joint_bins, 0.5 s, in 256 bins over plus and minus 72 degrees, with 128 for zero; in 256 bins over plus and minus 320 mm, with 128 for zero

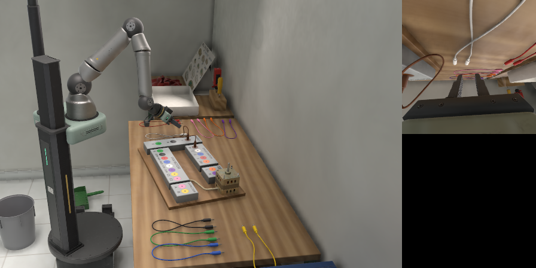R joints 30 40 -33 137 133 57 26, 362 -361 931, 70 -31 -64, 40 92 0, 29. Torso joints 581. Base. Camera -1088 -1636 1805, 72 55 -43, 63 -78 5

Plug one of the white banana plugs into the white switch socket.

129 140 133 120 136 131 127 67 128 128 128 128
